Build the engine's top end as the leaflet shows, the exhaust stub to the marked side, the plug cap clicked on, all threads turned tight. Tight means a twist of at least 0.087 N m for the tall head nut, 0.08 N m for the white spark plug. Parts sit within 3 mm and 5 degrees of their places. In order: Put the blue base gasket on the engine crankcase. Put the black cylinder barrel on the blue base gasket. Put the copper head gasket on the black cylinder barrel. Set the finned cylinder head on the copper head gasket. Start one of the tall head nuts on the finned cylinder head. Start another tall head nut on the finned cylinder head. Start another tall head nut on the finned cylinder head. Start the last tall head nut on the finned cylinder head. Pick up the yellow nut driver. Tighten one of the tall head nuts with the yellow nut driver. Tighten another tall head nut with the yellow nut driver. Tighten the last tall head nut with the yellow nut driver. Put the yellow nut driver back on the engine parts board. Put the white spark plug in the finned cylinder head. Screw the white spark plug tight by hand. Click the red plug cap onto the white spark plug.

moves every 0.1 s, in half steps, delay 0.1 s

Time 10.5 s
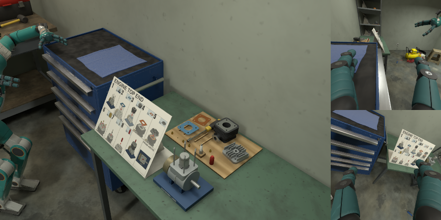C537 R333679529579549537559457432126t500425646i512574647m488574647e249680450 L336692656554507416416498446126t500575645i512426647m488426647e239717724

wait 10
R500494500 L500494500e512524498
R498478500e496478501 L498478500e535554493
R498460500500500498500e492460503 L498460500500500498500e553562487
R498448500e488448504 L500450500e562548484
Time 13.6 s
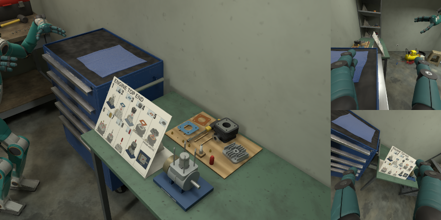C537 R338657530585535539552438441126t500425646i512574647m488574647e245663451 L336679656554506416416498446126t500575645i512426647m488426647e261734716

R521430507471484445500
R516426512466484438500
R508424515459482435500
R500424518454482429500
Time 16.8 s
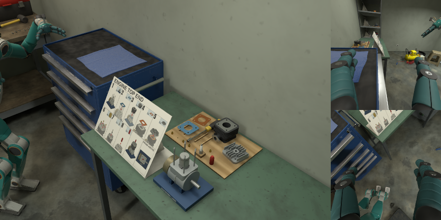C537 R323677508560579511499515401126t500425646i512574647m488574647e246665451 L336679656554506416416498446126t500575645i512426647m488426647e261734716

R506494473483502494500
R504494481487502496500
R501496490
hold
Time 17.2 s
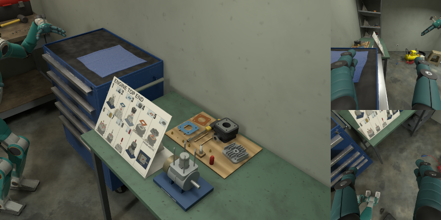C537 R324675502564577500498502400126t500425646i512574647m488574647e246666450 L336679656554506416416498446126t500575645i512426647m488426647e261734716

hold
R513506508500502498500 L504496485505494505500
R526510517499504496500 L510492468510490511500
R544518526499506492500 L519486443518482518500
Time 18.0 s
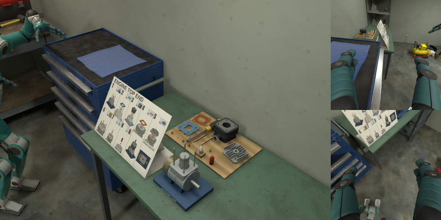C537 R336679507569572494492499400126t500425646i512574647m488574647e244649458 L342676640563530429426495433126t500575645i512426647m488426647e268705726

L526478410523474523500
L526478410523474523500
L526480410524472525500
L525482416523474523500
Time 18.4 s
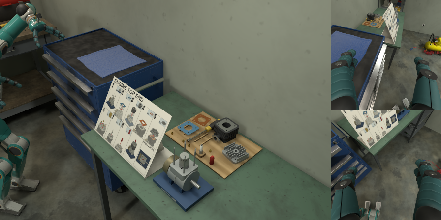C537 R338680508570571494492499400126t500425646i512574647m488574647e244647460 L347673624567551446439496421126t500575645i512426647m488426647e286665718

L518486435517482518500
L511492460510490511500
L504498483
L501500496502498500500
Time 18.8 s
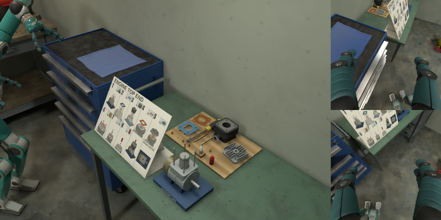C537 R338680508570571494492500400126t500425646i512574647m488574647e244647460 L352670608565568466454500411126t500575645i512426647m488426647e294640699

hold
L500498500500500500500
hold
hold
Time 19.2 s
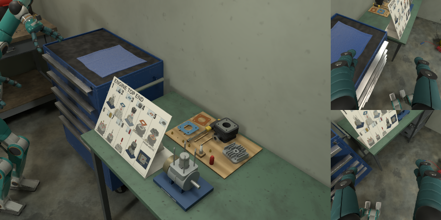C537 R338680508570571494492500400126t500425646i512574647m488574647e244647460 L352670607565569467454501411126t500575645i512426647m488426647e294639697

hold
B501499501
B502497501
B503496502
B504494503
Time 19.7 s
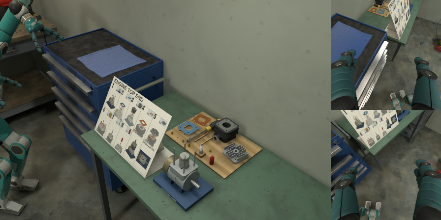C537 R338680508570571494492499400126t500425646i512574647m488574647e245647459 L352670607565569467454500411126t500575645i512426647m488426647e294639697

B505493504
B506491504
B507489505
B509488506
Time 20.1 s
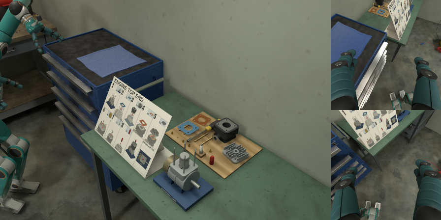C537 R341680506570571495493500400126t500425646i512574647m488574647e248647456 L353670605565569468455500411126t500575645i512426647m488426647e295639695

B510486507
B511485507
B511483508
B512482509
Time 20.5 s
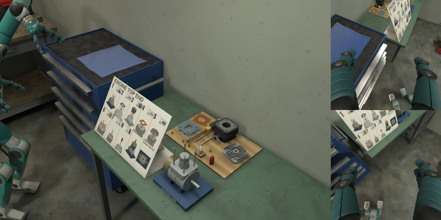C537 R346680502570571496495499400126t500425646i512574647m488574647e253647450 L356670601566569469457500410126t500575645i512426647m488426647e296639689

B514481510
B515479511
B516477511
B517476512
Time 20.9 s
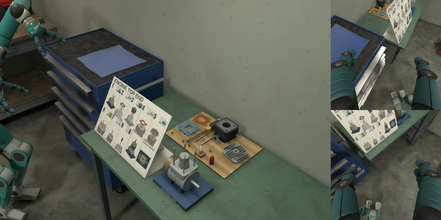C537 R353680496570571498498499400126t500425646i512574647m488574647e262647441 L360670596567569471460500408126t500575645i512426647m488426647e297639682

B518475512
B518474513
B519473513
B520472514
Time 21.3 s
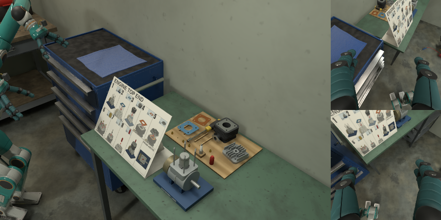C537 R362680489570571501502499400126t500425646i512574647m488574647e273647431 L366670588568569473463500407126t500575645i512426647m488426647e300639673

L500500500 B521470515
B522469516
B523468516
B524467516
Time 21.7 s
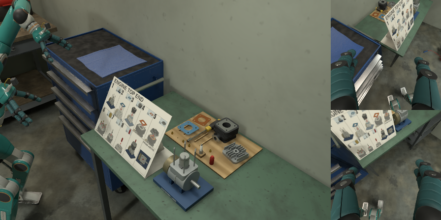C537 R373680480570571504506499400126t500425646i512574647m488574647e287647419 L373670580569569476467500405126t500575645i512426647m488426647e303639662

B524466517
B525465517
B526465518
B526464518
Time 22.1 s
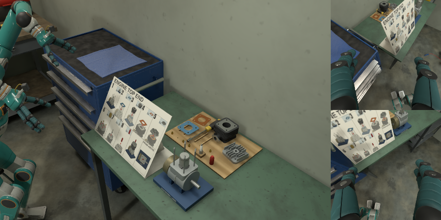C537 R386680472570571508511499401126t500425646i512574647m488574647e304647406 L381670572570569480472500404126t500575645i512426647m488426647e307639649

B526463518
B527462519
B528461519
B528461519
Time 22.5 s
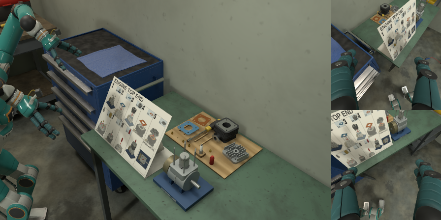C537 R401680463570571512517499401126t500425646i512574647m488574647e323647393 L390670562571569484477500403126t500575645i512426647m488426647e313639636

B528461520
B529460520
B529460520
B529460520
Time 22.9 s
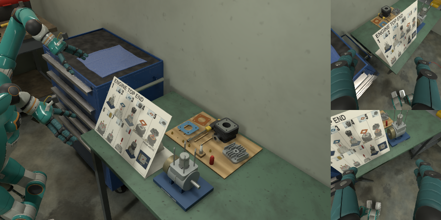C537 R418680455569571516523499403126t500425646i512574647m488574647e344647380 L401670553572569488483500401126t500575645i512426647m488426647e320639622

B529459521
B529459521
B530459520
B530459520
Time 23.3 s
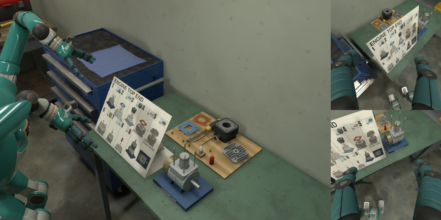C537 R436680447568571520529499404126t500425646i512574647m488574647e366647367 L413670544572569492489500401126t500575645i512426647m488426647e327639608

B530458520
B529459521
R500500500 B529459521
B529459520
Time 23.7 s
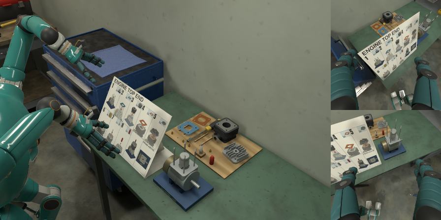C537 R455680440566571524534500406126t500425646i512574647m488574647e389647357 L426670536573569497495500400126t500575645i512426647m488426647e336639594

B530459520
B529460520
B529460520
B528460520
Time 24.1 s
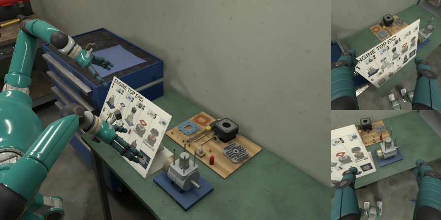C537 R473680435565571528540500408126t500425646i512574647m488574647e413647347 L439670528573569501501500400126t500575645i512426647m488426647e345639581

B528461520
B528462519
B528462519
B527462519
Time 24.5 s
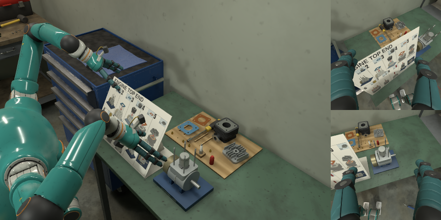C537 R491680430563571532545500411126t500425646i512574647m488574647e437647340 L451670522572569506507500400126t500575645i512426647m488426647e355639569

B526463518
B525464517
B525465517
B525466517
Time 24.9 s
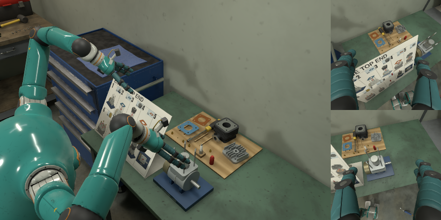C537 R509680427561571535550500413126t500425646i512574647m488574647e459647334 L464670516572569510513500401126t500575645i512426647m488426647e365639558

B524467517
B523468516
B522469516
B521470515
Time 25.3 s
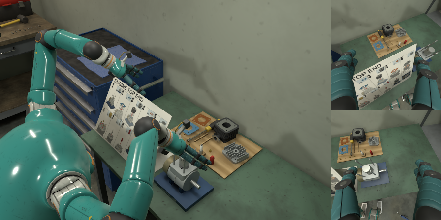C537 R524680426559571538554500416126t500425646i512574647m488574647e479647330 L475670513571569513518500402126t500575645i512426647m488426647e374639549

B521470515
B520472514
B519473513
B518475512
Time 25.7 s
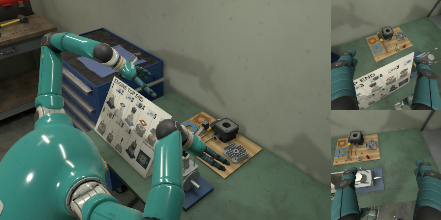C537 R538680425558571541558500419126t500425646i512574647m488574647e498647327 L485670509571569516522500402126t500575645i512426647m488426647e383639542

B517476512
B516477512
B515478511
B514480510
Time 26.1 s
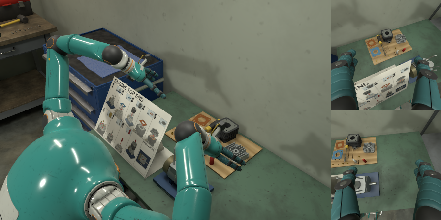C537 R550680424556571543561500421126t500425646i512574647m488574647e513647325 L494670507570569519526500403126t500575645i512426647m488426647e390639535

B513481509
B512483508
B511484508
B510486507
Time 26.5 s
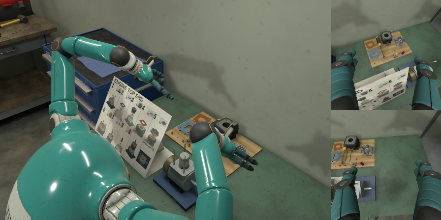C537 R559680424555571544563500423126t500425646i512574647m488574647e524647324 L500670505570569521528500404126t500575645i512426647m488426647e396639531

B509487506
B508489506
B507490505
B506492504
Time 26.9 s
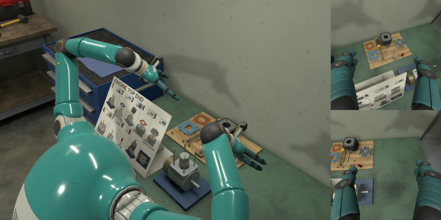C537 R565680425554571545565500424126t500425646i512574647m488574647e532647324 L505670504569569522530500405126t500575645i512426647m488426647e400639528

B505493503
B503495503
B502497502
hold
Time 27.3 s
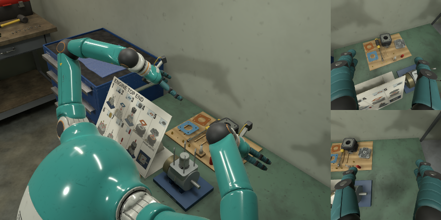C537 R568680425553571546566500424126t500425646i512574647m488574647e537647324 L507670504569569523531500405126t500575645i512426647m488426647e403639526

B501499500
hold
B501498501
B502497501
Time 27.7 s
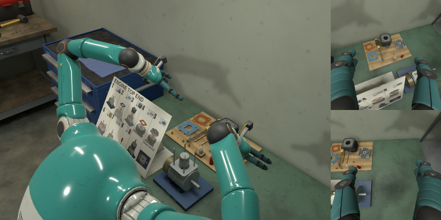C537 R569680425553571546566500425126t500425646i512574647m488574647e538647324 L508670504569569523531500405126t500575645i512426647m488426647e403639526

B502497501
B503496502
B503496503
B504495503
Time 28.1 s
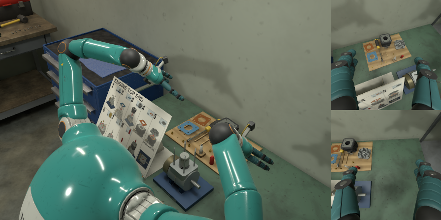C537 R570680425553571546566500425126t500425646i512574647m488574647e539647323 L509670504569569523532500405126t500575645i512426647m488426647e404639525

B504494503
B504493503
B505493503
B505493503
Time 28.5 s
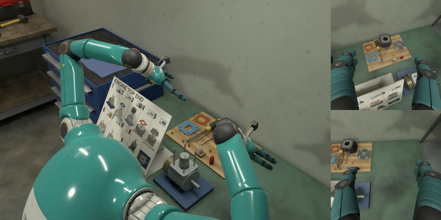C537 R573680425553571547567500425126t500425646i512574647m488574647e543647323 L511670503569569524533500405126t500575645i512426647m488426647e406639524

B505492504
B506492504
B506492504
B506491504
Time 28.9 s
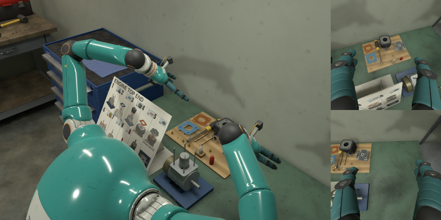C537 R576680425552571547567500426126t500425646i512574647m488574647e548647323 L513670503568569525534500406126t500575645i512426647m488426647e408639523

B506491505
B506491505
B506491504
B506491504
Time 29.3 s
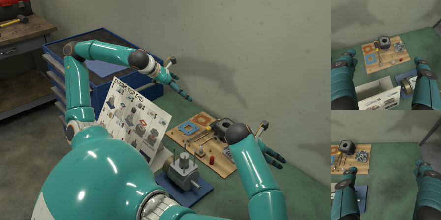C537 R580680426552571548568500427126t500425646i512574647m488574647e553647323 L516670502568569526535500406126t500575645i512426647m488426647e411639521

B507491504
B506491505
B506492504
B506492504
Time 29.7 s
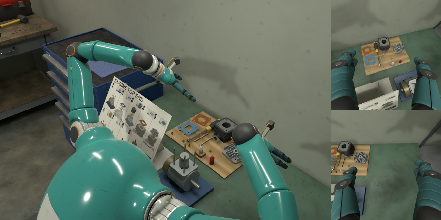C537 R585680426551571549569500428126t500425646i512574647m488574647e559647323 L520670502568569526536500407126t500575645i512426647m488426647e414639519

B505492504
B505493504
B505494503
B504494503
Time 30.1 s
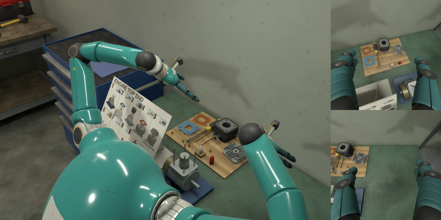C537 R588680426550571549570500429126t500425646i512574647m488574647e564647323 L523670501567569527537500407126t500575645i512426647m488426647e417639517

B504494503
B503495502
B503496502
B503496502
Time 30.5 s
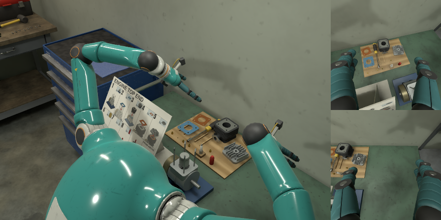C537 R591680427550571550571500429126t500425646i512574647m488574647e567647323 L525670501567569528538500407126t500575645i512426647m488426647e419639516

hold
B501498501
hold
hold
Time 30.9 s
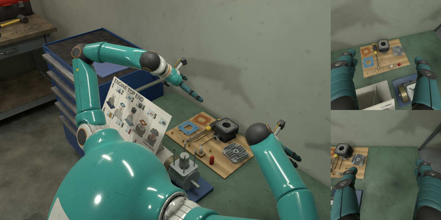C537 R592680427550571550571500430126t500425646i512574647m488574647e569647323 L526670501567569528538500408126t500575645i512426647m488426647e419639516

hold
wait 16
L499500501
L499500504500498500500
L496498510
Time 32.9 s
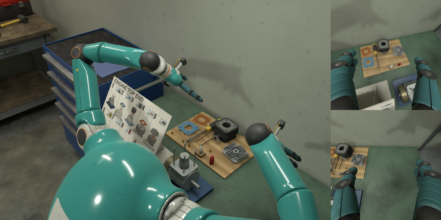C537 R592680427550571550571500430126t500425646i512574647m488574647e569647323 L525670501567569528539500408126t500575645i512426647m488426647e419639515

L495498514499496499500
L492496520499494499500e489502498
L490496526499492499500e486500495
L487496529499492499500e483502498
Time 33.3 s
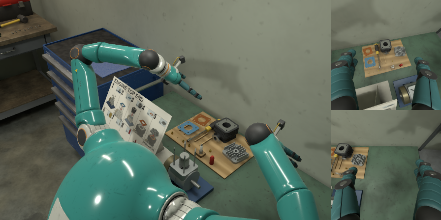C537 R592680427550571550571500430126t500425646i512574647m488574647e569647323 L524669505566568530542499409126t500575645i512426647m488426647e418640516

L486496533497492500500e482506499
L484496539496490499500e480508501
L481498542494488497500e477510501
L478496545494488497500e476510500
